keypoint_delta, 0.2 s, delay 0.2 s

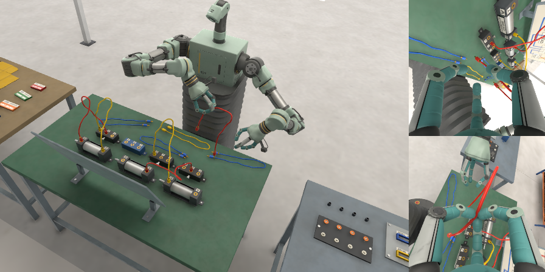R 82 849 996, 60 71 -37, -53 0 -85, 6, tips 0 -11 132, 8 6 132, -9 7 131. L 226 1003 938, -61 79 7, -49 -31 -82, 40, tips 0 28 147, 24 -14 147, -24 -14 146. Base. Camera 1234, 4 71 70, 100 -6 0

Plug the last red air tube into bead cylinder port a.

R500500500497500495503500505t500503498i496497497m504497497 L500500500498499496503501504t500500500i500500500m500500500 B500500500
